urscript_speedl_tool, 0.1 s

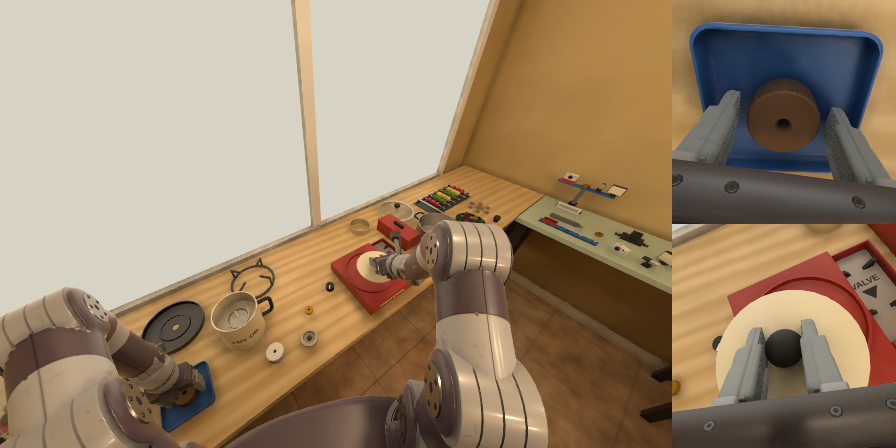R 146 598 531, -25 65 72, 94 0 33, 31. L -432 786 191, 0 100 0, 89 0 45, 74. Base. Camera 812, 0 63 77, 100 0 0

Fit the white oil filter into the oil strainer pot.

speedl(in_tool([0.000, 0.000, 0.000, 0.00, 0.00, 0.00]), a=5) # right
rq_move(255) # right
speedl(in_tool([0.000, 0.000, -0.140, 0.00, 0.00, 0.00]), a=5) # left
rq_move(54) # left
set_base([0.000, 0.000, 0.00])
